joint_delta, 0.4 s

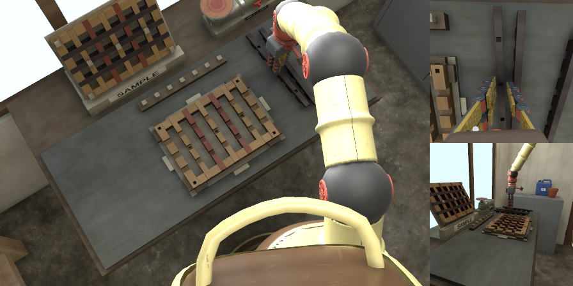R joints 3 43 33 67 0 36 -31, 693 -36 72, 0 0 -100, 46 -89 0, 21. Torso joints 410. Camera 73 235 1479, 28 -3 -96, -15 -99 -1

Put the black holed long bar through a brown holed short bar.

R499518501489499492501479
